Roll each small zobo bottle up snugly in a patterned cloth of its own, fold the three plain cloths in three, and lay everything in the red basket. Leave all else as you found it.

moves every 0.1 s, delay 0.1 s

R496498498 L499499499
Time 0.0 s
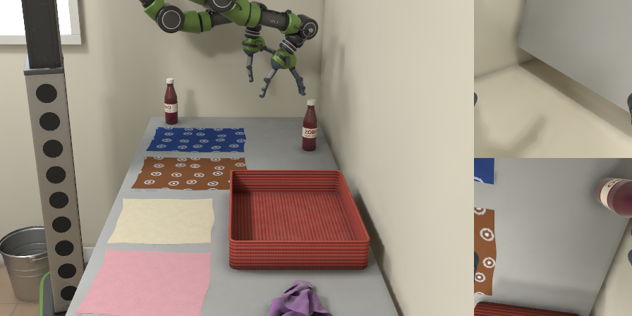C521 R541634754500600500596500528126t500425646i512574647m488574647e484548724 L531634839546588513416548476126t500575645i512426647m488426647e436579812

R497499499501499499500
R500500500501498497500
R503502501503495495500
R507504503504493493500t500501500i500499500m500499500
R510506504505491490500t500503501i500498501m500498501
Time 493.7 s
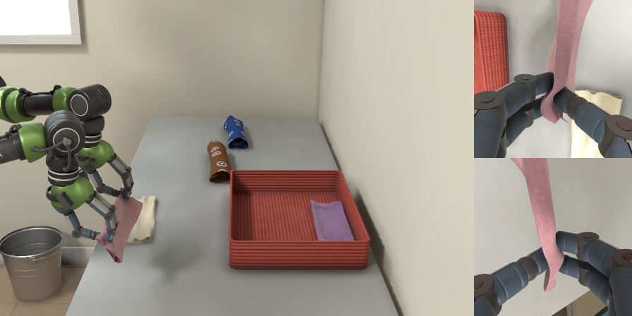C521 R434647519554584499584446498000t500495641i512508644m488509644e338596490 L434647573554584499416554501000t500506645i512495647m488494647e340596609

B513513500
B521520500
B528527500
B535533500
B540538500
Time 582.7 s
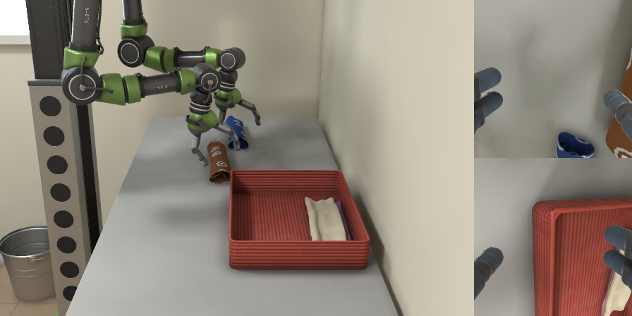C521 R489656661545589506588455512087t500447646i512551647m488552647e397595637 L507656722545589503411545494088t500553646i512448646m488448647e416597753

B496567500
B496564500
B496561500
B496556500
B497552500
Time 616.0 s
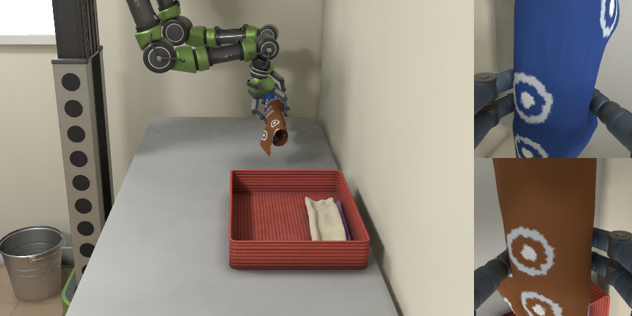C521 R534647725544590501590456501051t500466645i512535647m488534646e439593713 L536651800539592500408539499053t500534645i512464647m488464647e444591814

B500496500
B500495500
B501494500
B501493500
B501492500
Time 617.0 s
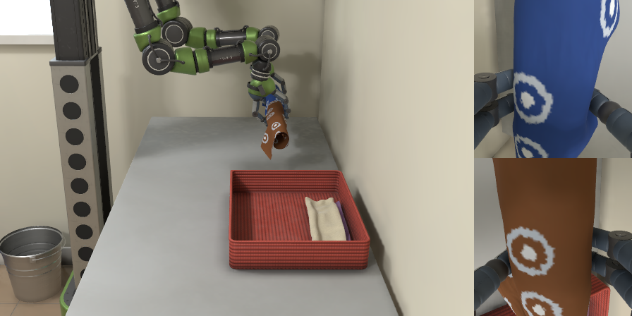C521 R534647718544590500590456501051t500466645i512535647m488534646e439593706 L536651793539592500408539499053t500534645i512464647m488464647e445591807

R499498500 B501489500
B500489500
B500489500
B501490500
B501490500
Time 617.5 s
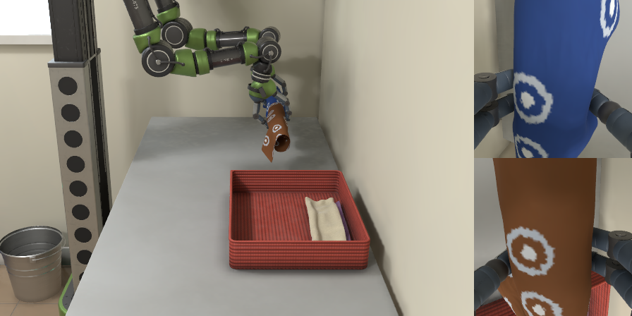C521 R535647712544590501590456501051t500466645i512535647m488534646e440593701 L536651787539592500408539499053t500534645i512464647m488464647e445591802

B501490499
B500491499
B500492500
B500493500
L498498501 B501494500
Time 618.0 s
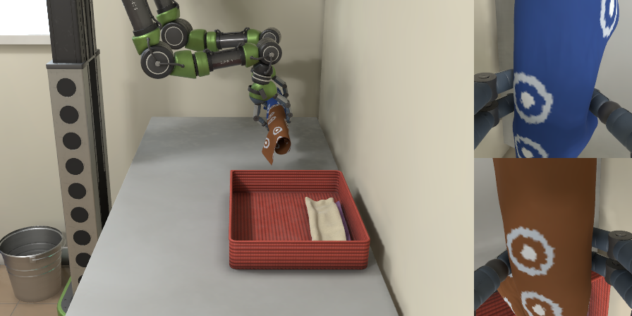C521 R535647707544590501590456501051t500466645i512535647m488534646e440593696 L537651782539592500408539499053t500534645i512464647m488464647e445591797

B501495500
B500496500
B500497500
B500498500
hold
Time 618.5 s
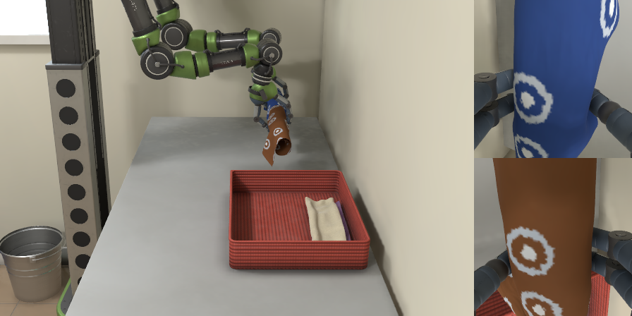C521 R535647705544590501590456501051t500466645i512535647m488534646e440593693 L537651780539592500408539499053t500534645i512464647m488464647e445591794

B500499500
B500498500
B500497500
B500496500
B500494500
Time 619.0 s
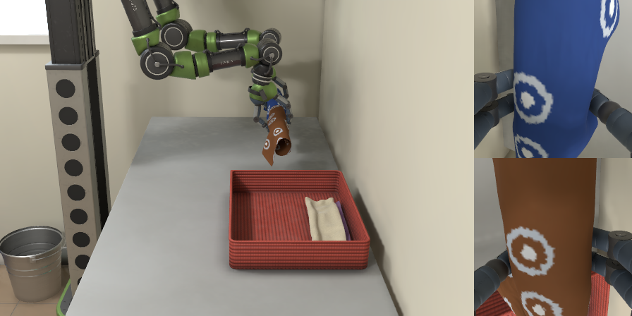C521 R535647704544590500590456501051t500466645i512535647m488534646e440593692 L537651779539592500408539499053t500534645i512464647m488464647e445591793

B501493500
B501493500
B501492500
B500491500
B500490500
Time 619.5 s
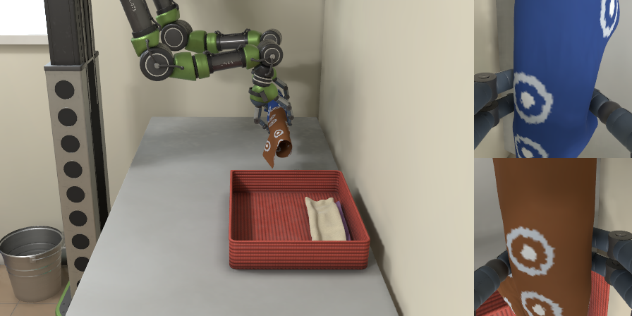C521 R535647701544590500590456501051t500466645i512535647m488534646e440593689 L537651776539592500408539499053t500534645i512464647m488464647e446591790

B500490500
B501490500
B501489500
B501489500
B500489500
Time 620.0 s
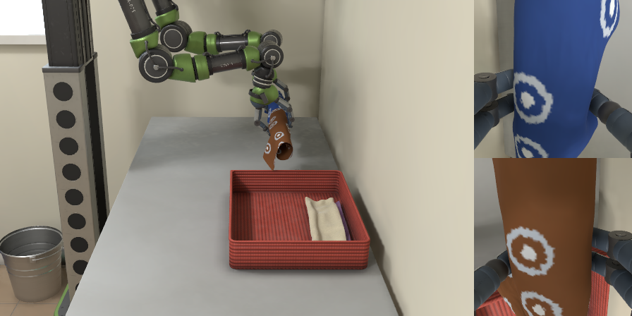C521 R535647695544590500590456501051t500466645i512535647m488534646e441593683 L537651770539592500408539499053t500534645i512464647m488464647e446591784

B500490500
B501490500
B501490500
B501490500
B500491500
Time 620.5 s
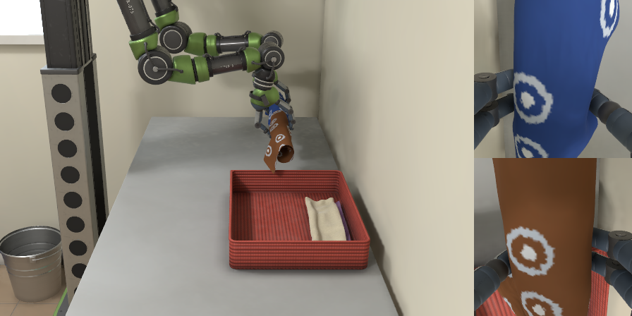C521 R536647689544590500590456501051t500466645i512535647m488534646e441593677 L538651764539592500408539499053t500534645i512464647m488464647e446591779

B500493500
B500494500
B501494500
B501495500
B500497500
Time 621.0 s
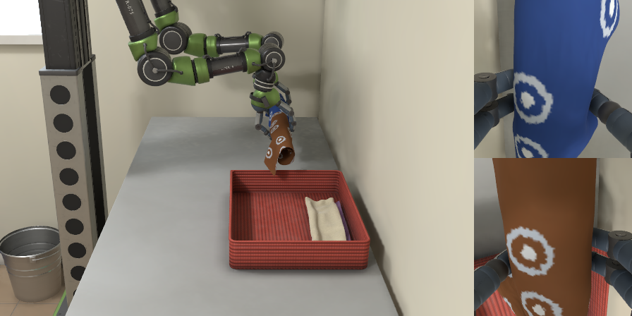C521 R536647686544590500590456501051t500466645i512535647m488534646e441593674 L538651761539592500408539499053t500534645i512464647m488464647e446591775

B500498499
hold
hold
B500499501
B500497501
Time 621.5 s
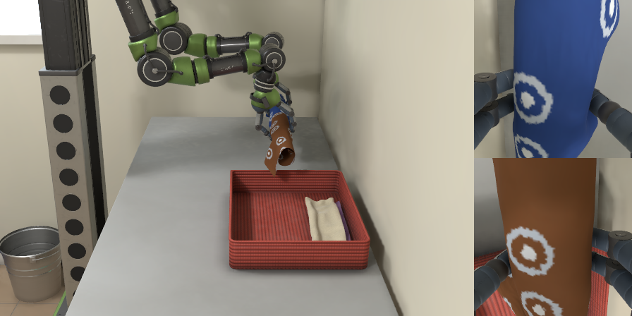C521 R536647684544590500590456501051t500466645i512535647m488534646e441593672 L538651759539592500408539499053t500534645i512464647m488464647e447591773

B500496500
B500495499
B500494500
B500492500
B501492500
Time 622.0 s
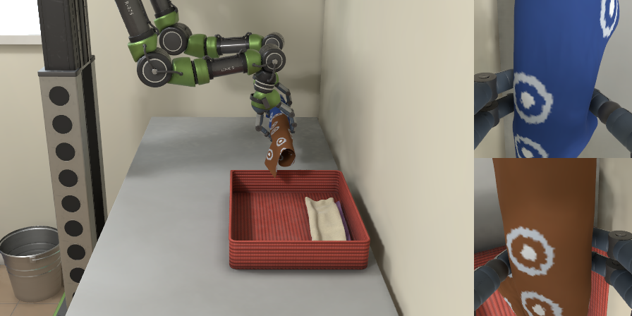C521 R536647682544590500590456501051t500466645i512535647m488534646e441593670 L538651757539592500408539499053t500534645i512464647m488464647e447591771

B501491500
B501491500
B500490500
B500490500
B500489500
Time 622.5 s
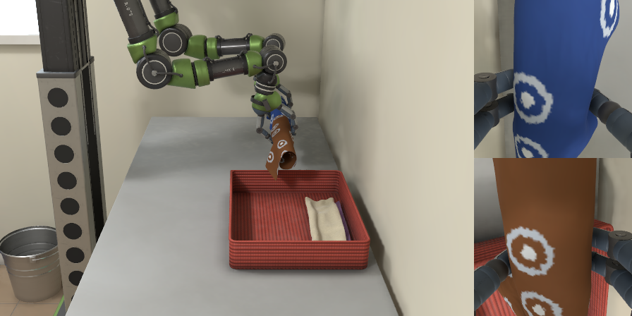C521 R536647677544590500590456501051t500466645i512535647m488534646e442593665 L538651752539592500408539499053t500534645i512464647m488464647e447591767

B501489500
B501489500
B501490500
B501490500
B501490500
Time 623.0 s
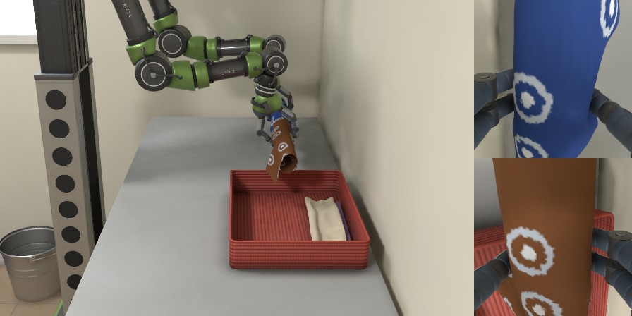C521 R537647671544590500590456501051t500466645i512535647m488534646e442593660 L539651746539592500408539499053t500534645i512464647m488464647e447591761

B500491500
B500492500
B500492500
B501493500
B500494500
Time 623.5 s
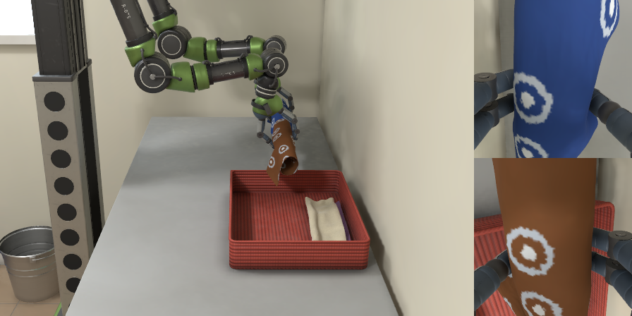C521 R537647667544590500590456501051t500466645i512535647m488534646e442593655 L539651742539592500408539499053t500534645i512464647m488464647e447591756

B500495499
B500496500
hold
B500499500
hold
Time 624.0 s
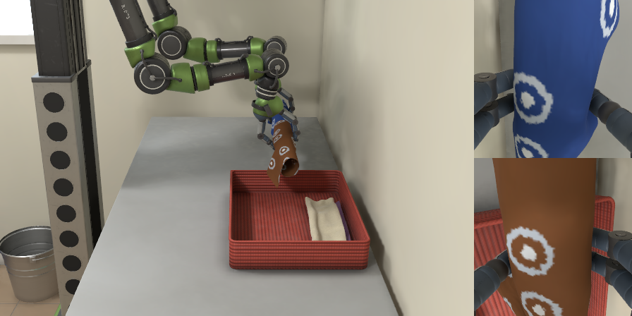C521 R537647665544590501590456501051t500466645i512535647m488534646e442593653 L539651739539592500408539499053t500534645i512464647m488464647e448591754

B500498500
B500497500
B501496500
B501496500
B500494500
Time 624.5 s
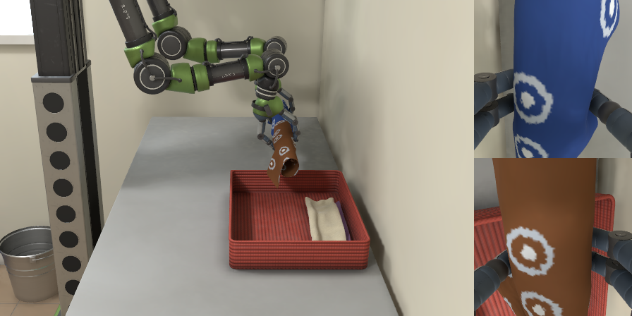C521 R537647663544590500590456501051t500466645i512535647m488534646e442593651 L539651738539592500408539499053t500534645i512464647m488464647e448591753

B500493500
B500492500
B501492500
B501491500
B501490500
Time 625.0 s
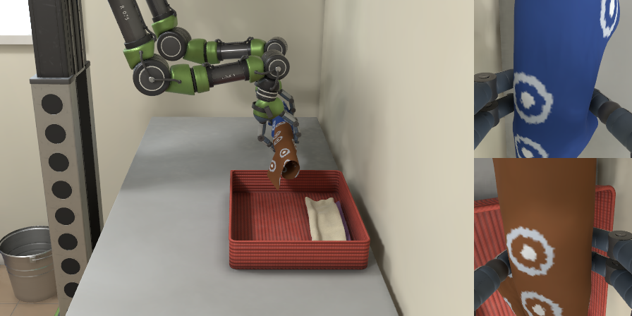C521 R537647660544590500590456501051t500466645i512535647m488534646e442593648 L539651735539592500408539499053t500534645i512464647m488464647e448591749

B500489500
B500489500
B501489500
B501489500
B501490500
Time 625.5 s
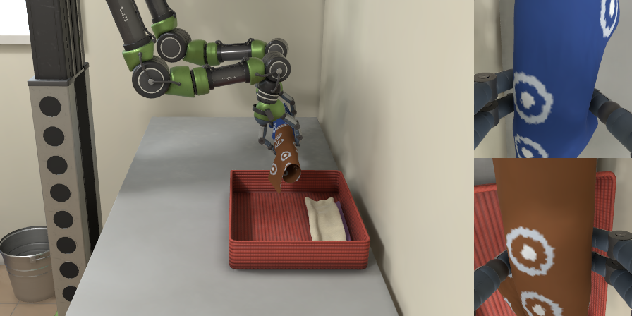C521 R537647654544590500590456501051t500466645i512535647m488534646e443593642 L539651728539592500408539499053t500534645i512464647m488464647e448591743

B500490500
B500490500
B500490500
B501491499
B501492499
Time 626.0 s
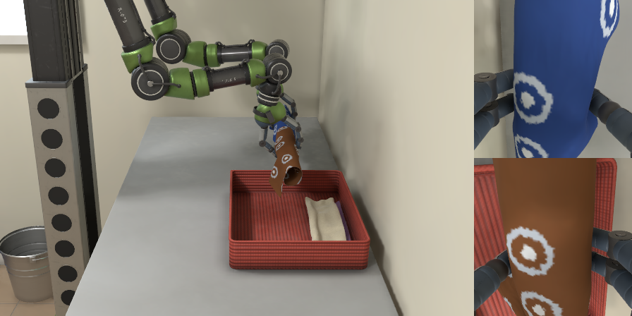C521 R538647648544590500590456501051t500466645i512535647m488534646e443593637 L540651723539592500408539499053t500534645i512464647m488464647e448591738

B501493500
B500494501
B500494500
B500495500
hold
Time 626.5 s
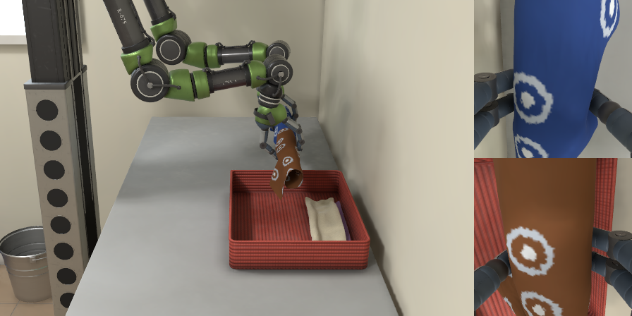C521 R538647645544590500590456501051t500466645i512535647m488534646e443593633 L540651719539592500408539499053t500534645i512464647m488464647e449591734

B500498500
hold
hold
B500499500
B500497500
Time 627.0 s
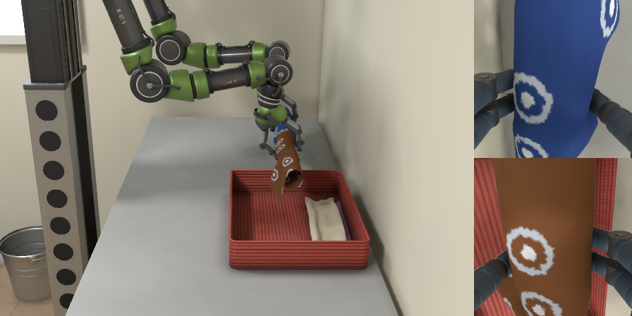C521 R538647644544590500590456501051t500466645i512535647m488534646e443593632 L540651719539592500408539499053t500534645i512464647m488464647e449591733

B501496500
B501495500
B500494500
B500492500
B500492500
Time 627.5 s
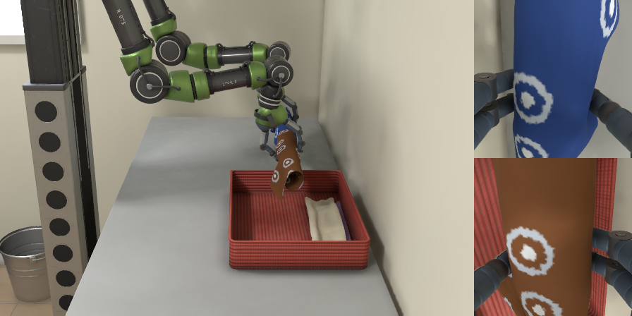C521 R538647642544590500590456501051t500466645i512535647m488534646e443593630 L540651717539592500408539499053t500534645i512464647m488464647e449591731

B501491500
B501491500
B501490500
B500490500
B500489500
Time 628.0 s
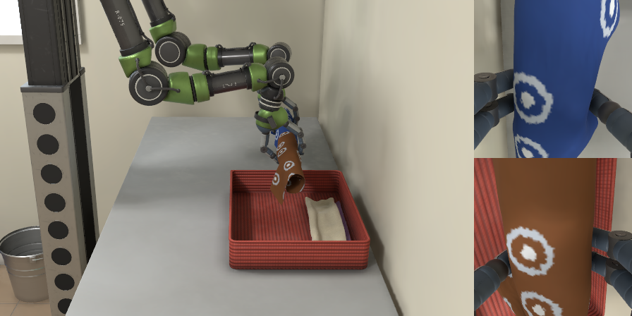C521 R538647636544590500590456501051t500466645i512535647m488534646e444593625 L541651711539592500408539499053t500534645i512464647m488464647e449591726

B501489500
B501489500
B501490500
B500490500
B500490499
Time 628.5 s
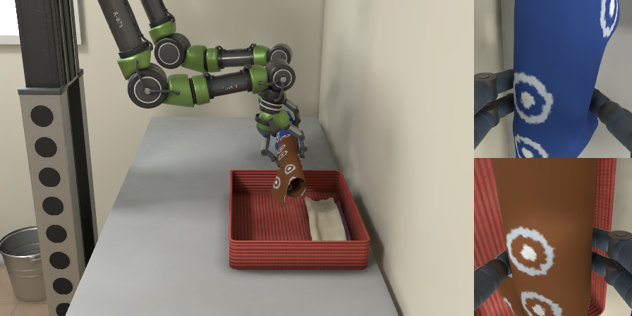C521 R539647631544590500590456501051t500466645i512535647m488534646e444593619 L541651706539592500408539499053t500534645i512464647m488464647e449591720

B500490499
B501491500
B501492500
B501493500
B500494500
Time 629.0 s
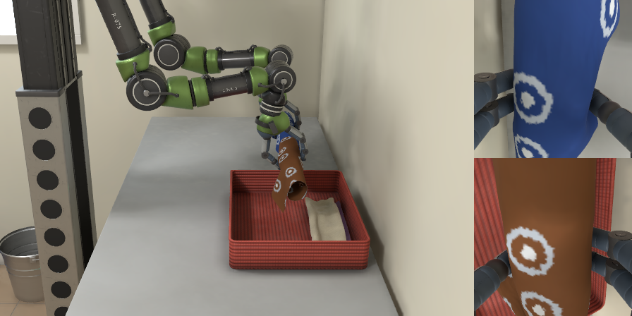C521 R539647625544590500590456500051t500466645i512535647m488534646e444593614 L541651700539592500408539500053t500534645i512464647m488464647e450591715

B500495500
B500496500
hold
B500499500
B500497500
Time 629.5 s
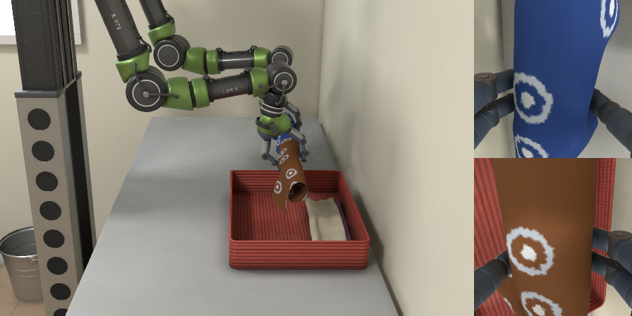C521 R539647623544590500590456500051t500466645i512535647m488534646e444593612 L541651698539592500408539500053t500534645i512464647m488464647e450591713

B501489500
B501481500
B501481500
hold
hold
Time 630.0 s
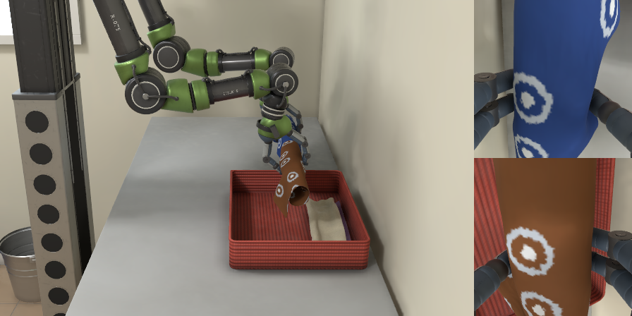C521 R539647616544590500590456500051t500466645i512535647m488534646e444593606 L541651691539592500408539500053t500534645i512464647m488464647e450591707

hold
hold
hold
hold
hold
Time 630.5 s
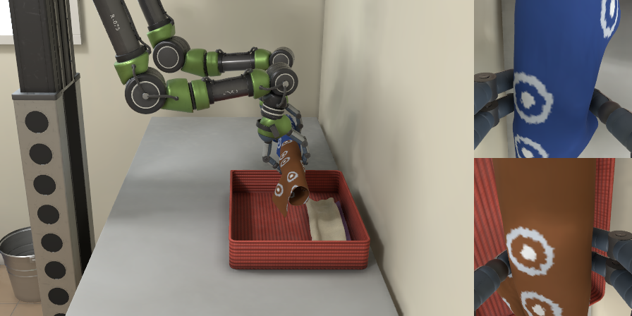C521 R539646618544590500590456501051t500466645i512535647m488534646e444593605 L541651693539592500408539499053t500534645i512464647m488464647e450591706

hold
hold
hold
hold
hold
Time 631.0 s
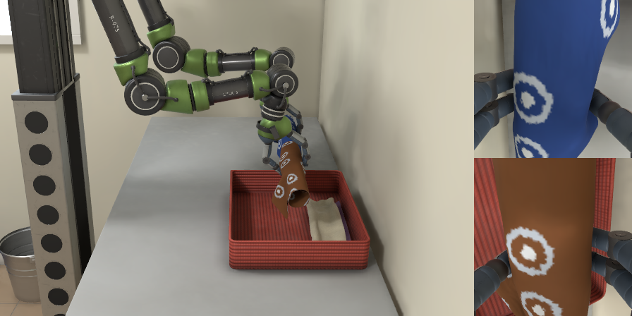C521 R539647617544590500590456500051t500466645i512535647m488534646e444593605 L541651691539592500408539500053t500534645i512464647m488464647e450591706

hold
hold
hold
hold
hold
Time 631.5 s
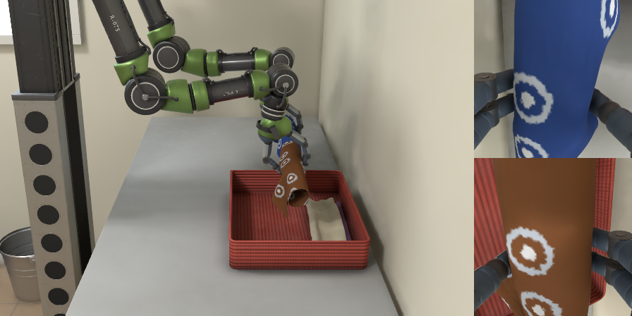C521 R539647617544590500590456500051t500466645i512535647m488534646e444593605 L541651692539592500408539500053t500534645i512464647m488464647e450591706

R500502500
R502506500500500501500
R505513500500500503500
R507519500500500504500
R507523500500501505500
R506525500500501505500
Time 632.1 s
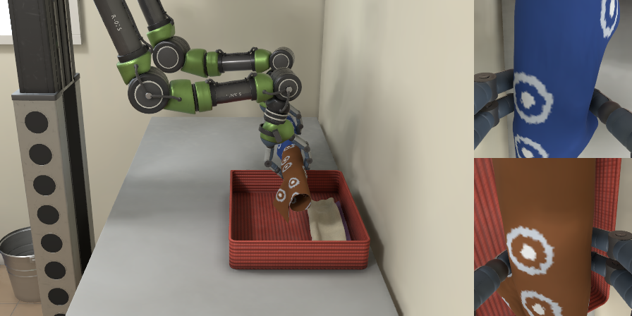C521 R540650617542591500591458500051t500466645i512535647m488534646e447592605 L541651692539592500408539500053t500534645i512464647m488464647e450591706

R504526500500501506500
R502526500500500506500
R500527500500500506500
R498526500500500507500
R493524500500500507500
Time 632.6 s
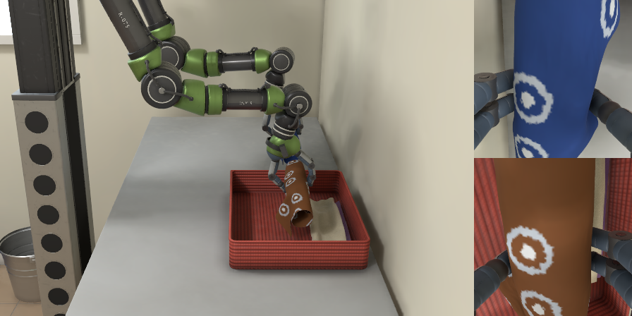C521 R543662617534594500594466500051t500466645i512535647m488534646e455589606 L541651692539592500408539500053t500534645i512464647m488464647e450591706

R487521501500500507500
R481519501500500507500
R478517501500500507500
R476516501500500507500
R476514501500500506500
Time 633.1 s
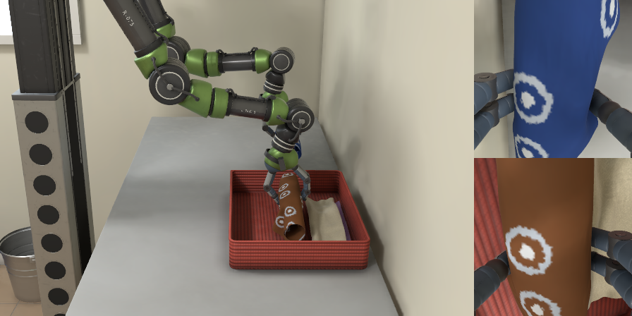C521 R538671617525597500597475500051t500466645i512535647m488534646e459587607 L541651692539592500408539500053t500534645i512464647m488464647e450591706

R478511501500500505500
R483507501500500504500
R489503500
hold
R496499500
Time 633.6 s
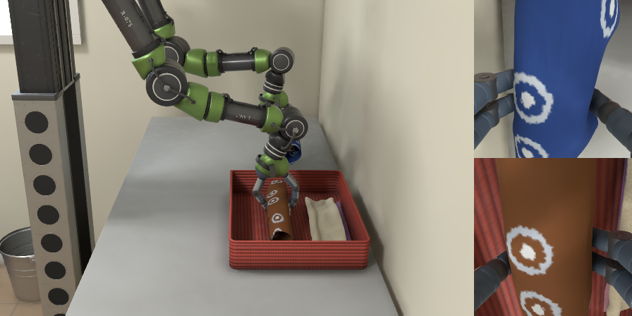C521 R531676617518598500598482500051t500466645i512535647m488534646e457588607 L541651692539592500408539500053t500534645i512464647m488464647e450591706

hold
hold
hold
R495502500500500501500
R490505500500500502500
R485508500500500503500
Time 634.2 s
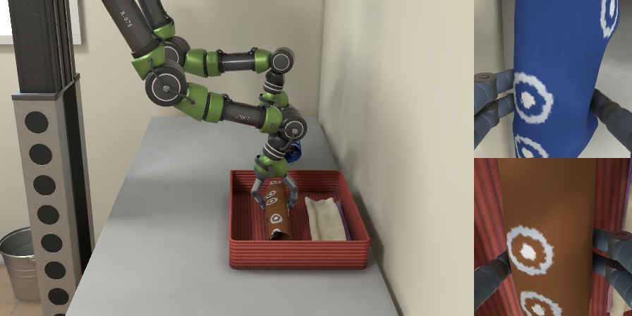C521 R530677617517598500598483500051t500466645i512535647m488534646e457588607 L541651692539592500408539500053t500534645i512464647m488464647e450591706

R482509501500500504500
R480509501500500505500
R480508501500500505500
R480506501500500505500
R482505501500500505500
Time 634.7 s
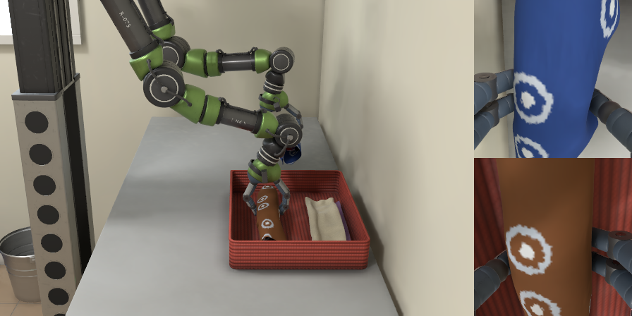C521 R523681618512599500599488500051t500466645i512535647m488534646e455588607 L541651692539592500408539500053t500534645i512464647m488464647e450591706

R486502500
hold
R496499500
hold
hold
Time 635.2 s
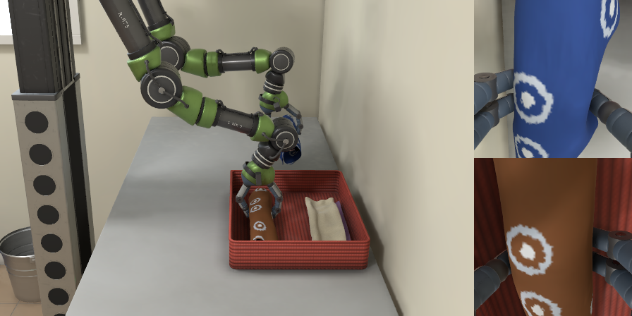C521 R519683618507600500600493500051t500466645i512535647m488534646e454589607 L541651692539592500408539500053t500534645i512464647m488464647e450591706

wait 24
R498499500
R497499500
R497500500
R497500500
hold
hold
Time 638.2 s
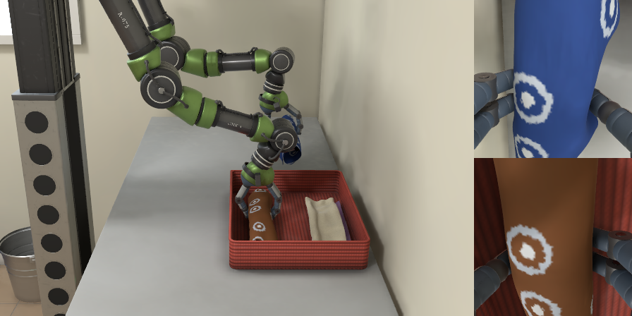C521 R518683618507600500600493500051t500466645i512535647m488534646e454589607 L541651692539592500408539500053t500534645i512464647m488464647e450591706

hold
R498499500
Rt500516497i500486498m500487498
Rt500504500i500496500m500497500
Rt500496501i500503500m500503500
Rt500494501i500503500m500504500
Rt500494500i500504500m500504500
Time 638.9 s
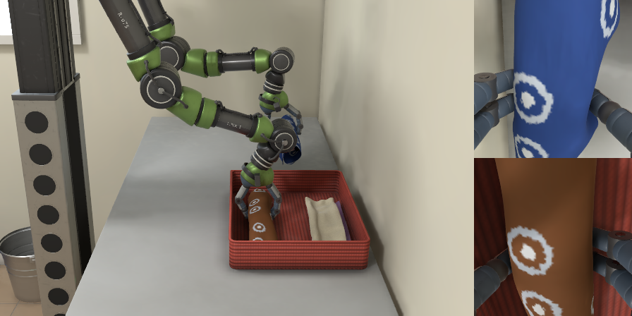C521 R518684618507600500600493500052t500465645i512535647m488535647e454589607 L541651692539592500408539500053t500534645i512464647m488464647e450591706

Rt500497500i500502500
Rm500501500
Rt500498500i500503500m500502500
Rm500502500
Ri500502500
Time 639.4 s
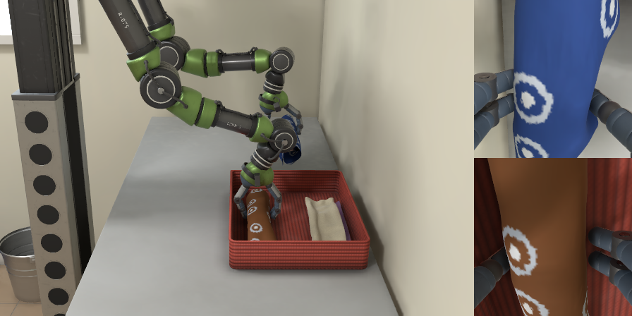C521 R518683618507600500600493500061t500460646i512538647m488538647e454589607 L541651692539592500408539500053t500534645i512464647m488464647e450591706

hold
Rt500498500i500502500m500503500
hold
Ri500502500
hold
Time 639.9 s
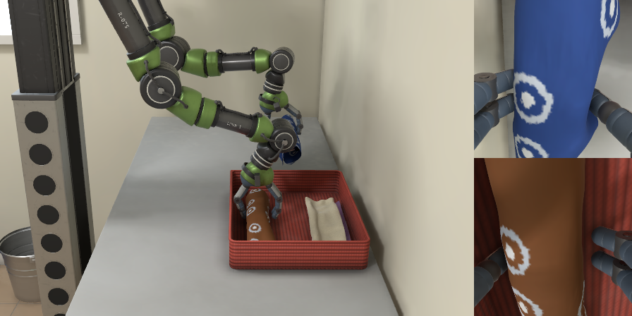C521 R518683618507600500600493500066t500458646i512541647m488541647e454589607 L541651692539592500408539500053t500534645i512464647m488464647e450591706

hold
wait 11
R499496500
R499492500
R499489500
R499487500
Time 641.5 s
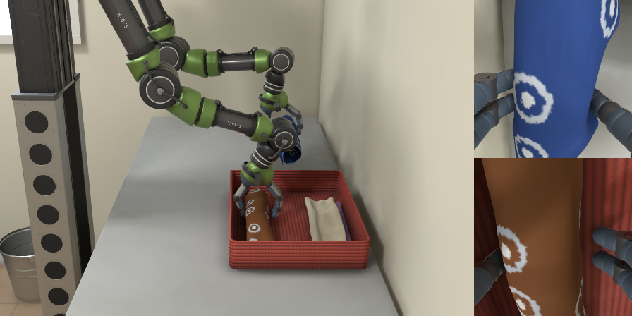C521 R518682618507600500600493500068t500457646i512542647m488542647e453589607 L541651692539592500408539500053t500534645i512464647m488464647e450591706

R499487500
R499487500
R498487500500500499500
R498489500
R499492500
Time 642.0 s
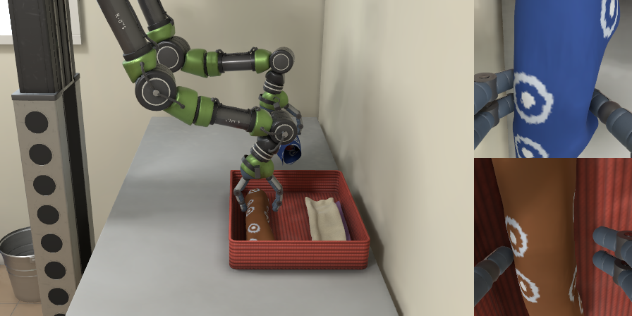C521 R518677618508600500600492500068t500457646i512542647m488542647e451590606 L541651692539592500408539500053t500534645i512464647m488464647e450591706

R499495500500500499500
hold
hold
hold
hold
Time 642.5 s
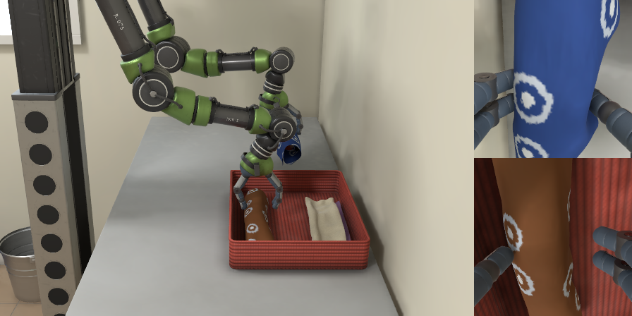C521 R518676618509600500600491500068t500457646i512542647m488542647e449591606 L541651692539592500408539500053t500534645i512464647m488464647e450591706

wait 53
R499496500500500499500
R500494500500500498500
R500492500500500497500
R499492500500500497500
R499493500
hold
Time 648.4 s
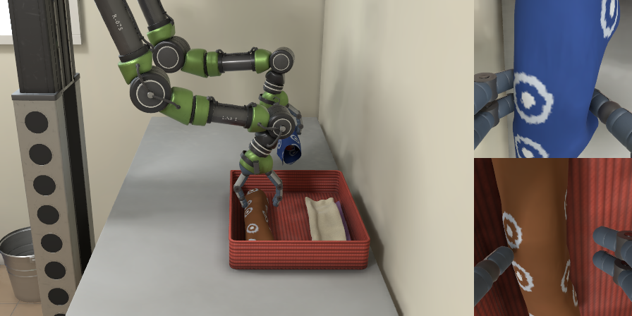C521 R518674618511599500599489500068t500457646i512542647m488542647e447592606 L541651692539592500408539500053t500534645i512464647m488464647e450591706

hold
hold
R499494500500500497500t500499500i500501500m500501500
R499488500500500494500t500496500i500504500m500503500
R498479499500500489500
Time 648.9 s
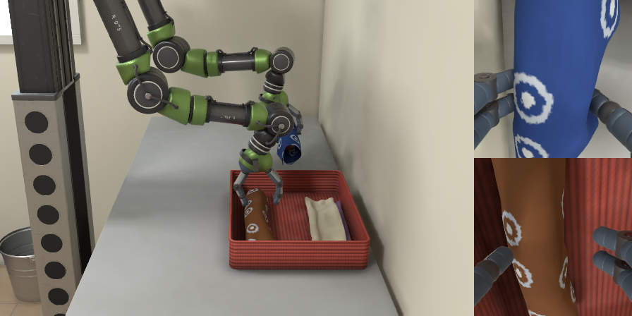C521 R518672618513599500599487500069t500456646i512542647m488543647e446592606 L541651692539592500408539500053t500534645i512464647m488464647e450591706

R497472498500500486500t500496500i500504500m500504500
R494468495500500483500t500496500i500504500m500505500
R491467491500500482500t500496500i500504500
R484468485500500483500t500494500i500506500m500506500
R475470479500500485500t500496500
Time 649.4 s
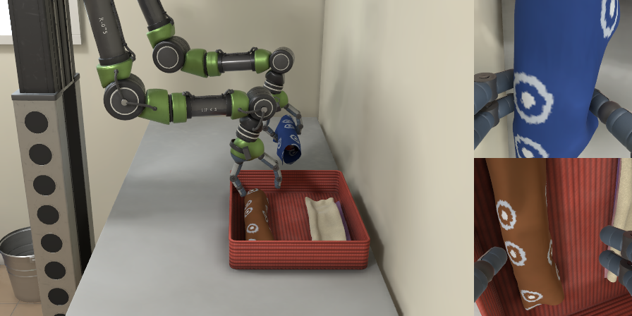C521 R517661616533594500594467500081t500450646i512548647m488548647e432596604 L541651692539592500408539500053t500534645i512464647m488464647e450591706

R467477475500500488500t500493500i500507500m500507500
R461484472500500491500t500496500i500504500m500505500
R458491472500500493500t500494500i500507500m500507500
R456495473500500494500
R455497474499500495500t500494500i500506500m500506500
